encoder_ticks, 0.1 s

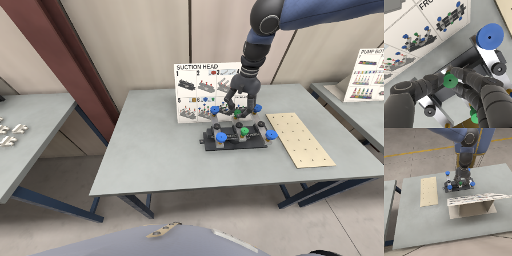R joints 124 32 -116 122 -70 20 -67, 635 -118 146, 0 -1 -100, -44 -90 1, 10, tips 0 -17 175, 15 14 177, -15 18 178. Torso joints 615. Base. Camera 134 8 578, 65 11 -76, 16 -99 0
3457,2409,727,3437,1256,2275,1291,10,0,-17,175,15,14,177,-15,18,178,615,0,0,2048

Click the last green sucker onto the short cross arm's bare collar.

3456,2410,727,3438,1257,2273,1290,0,0,-14,174,15,12,176,-15,15,177,616,0,0,2048
